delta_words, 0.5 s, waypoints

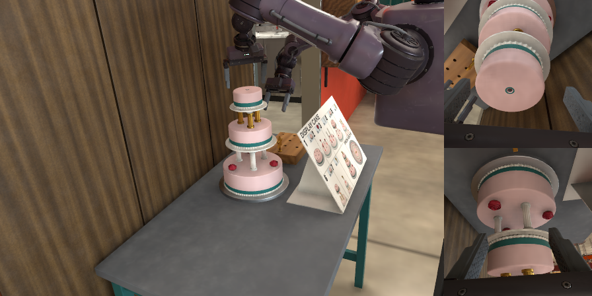R 168 450 1368, -34 77 -55, 85 0 -53, 70. L 51 286 1175, -4 97 25, -99 1 -17, 110. Base. Camera 696, -4 40 91, 100 10 0

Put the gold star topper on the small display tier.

R right 23 down 87 away 33 tipaway 17 ccw 2 tipright 10 close 27 L left 20 down 22 near 103 cw 11 open 1 B500500500
